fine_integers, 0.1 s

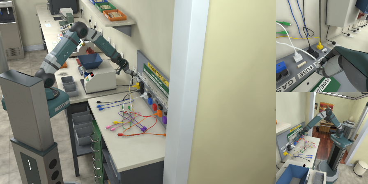R 687 -234 1061, 39 -75 -53, 60 64 -47, 2, tips 16 35 124, 16 59 126, 7 45 63. Base. Camera -946 -1194 2007, 75 44 -50, 50 -86 0
68662,-23444,106132,5734,22289,-9471,222,1625,3512,12406,1550,5948,12609,661,4520,6266,0,0,0

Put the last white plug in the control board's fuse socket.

69339,-24033,106020,5732,22302,-9459,0,1625,4609,12005,1755,4619,12102,657,4526,6264,1,0,-2
